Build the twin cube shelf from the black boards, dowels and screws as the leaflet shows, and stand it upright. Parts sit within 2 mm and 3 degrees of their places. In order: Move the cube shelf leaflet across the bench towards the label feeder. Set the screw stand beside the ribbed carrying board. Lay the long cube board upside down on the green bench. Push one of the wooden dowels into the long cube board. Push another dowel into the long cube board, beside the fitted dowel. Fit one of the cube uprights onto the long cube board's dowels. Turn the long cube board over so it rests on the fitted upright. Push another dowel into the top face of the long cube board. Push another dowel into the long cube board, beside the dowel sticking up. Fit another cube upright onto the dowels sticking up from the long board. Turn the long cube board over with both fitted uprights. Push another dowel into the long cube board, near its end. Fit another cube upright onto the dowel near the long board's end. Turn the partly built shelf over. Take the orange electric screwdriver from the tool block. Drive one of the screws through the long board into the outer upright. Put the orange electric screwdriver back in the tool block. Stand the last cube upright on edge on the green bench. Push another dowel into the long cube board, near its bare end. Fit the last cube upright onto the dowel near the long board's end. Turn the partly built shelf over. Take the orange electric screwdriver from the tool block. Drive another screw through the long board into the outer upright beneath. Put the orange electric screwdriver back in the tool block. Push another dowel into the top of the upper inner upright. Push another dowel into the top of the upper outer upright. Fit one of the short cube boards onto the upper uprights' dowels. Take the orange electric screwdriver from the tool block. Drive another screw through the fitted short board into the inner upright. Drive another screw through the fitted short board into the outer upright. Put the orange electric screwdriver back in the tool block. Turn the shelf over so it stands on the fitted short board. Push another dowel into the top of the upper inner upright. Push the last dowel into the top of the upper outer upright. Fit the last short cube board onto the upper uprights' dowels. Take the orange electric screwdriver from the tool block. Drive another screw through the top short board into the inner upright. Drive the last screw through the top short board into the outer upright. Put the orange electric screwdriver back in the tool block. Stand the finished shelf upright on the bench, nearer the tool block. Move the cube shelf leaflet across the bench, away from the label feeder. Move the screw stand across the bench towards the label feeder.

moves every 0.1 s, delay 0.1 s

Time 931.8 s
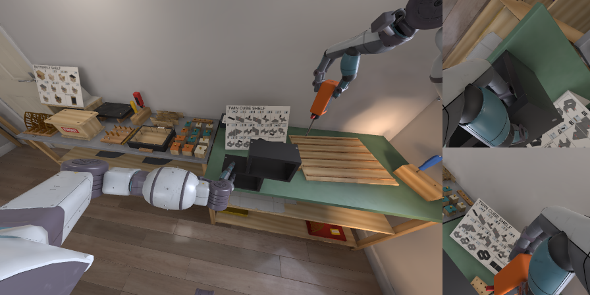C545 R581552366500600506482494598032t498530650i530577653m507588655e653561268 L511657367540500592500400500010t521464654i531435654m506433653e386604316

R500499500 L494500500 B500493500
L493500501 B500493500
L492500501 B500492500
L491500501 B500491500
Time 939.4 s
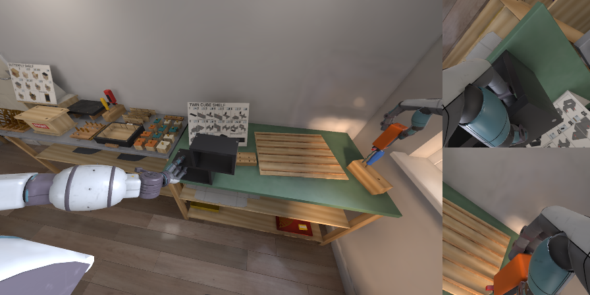C545 R667592363500600508511492599032t499530650i532577653m508588655e667561221 L445657378540500592500400500010t521465654i530435653m506434653e341574284

R549522498500505499500
R548523499500505500500
R548521499501505499500
R547522499501505499500
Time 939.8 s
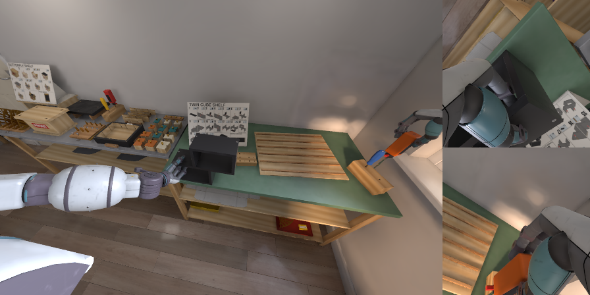C545 R690602362501600508518492598032t499530650i532577653m508588655e666562220 L445656378540500592500400500010t521465654i530435653m506434653e341574284

R544523499501504499500
R536524499500504500500
R526525499500503499500
R515522499
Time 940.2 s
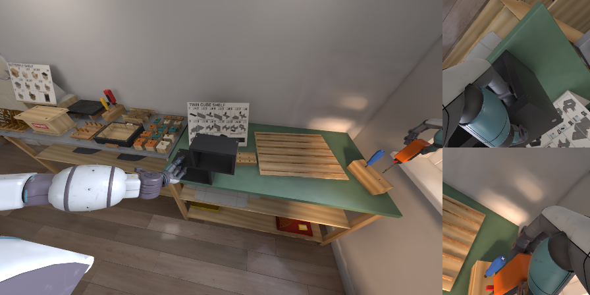C545 R704611361501600509523492597032t499530650i532577653m508588655e666565223 L445656378540500592500400500010t521465654i530435653m506434653e341574284

R507517500
R501510500
R499505500
hold
